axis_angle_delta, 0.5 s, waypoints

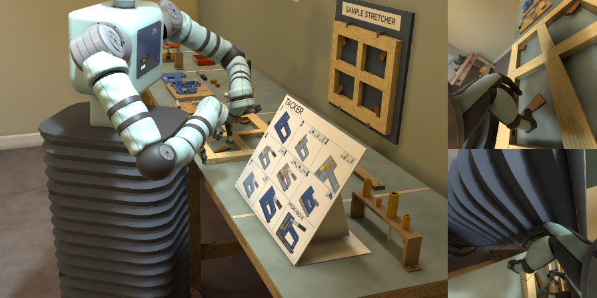R 220 15 51, 16 28 -95, -93 37 -4, 38, tips 13 14 105, 18 65 105, 3 65 105. L 249 219 29, 0 0 -100, 85 -52 0, 20, tips 13 -15 90, 14 -61 91, 5 -36 63. Base. Camera 642 -1434 693, -21 90 -37, 97 23 0

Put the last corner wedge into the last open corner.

right position: 0.0 0.0 0.0; rotation: 0.35 -0.55 -0.76 0.3; gripper: 3.9; thumb: 0.0 -0.1 0.0; index: 0.0 0.0 0.0; middle: 0.0 0.0 0.0
left position: 0.0 0.0 -3.0; rotation: -0.24 -0.17 0.96 0.3; gripper: 1.8; thumb: 0.0 -0.2 0.0; index: 0.0 0.0 0.0; middle: 0.0 -0.1 0.0
base: 0.0 0.0 0.0
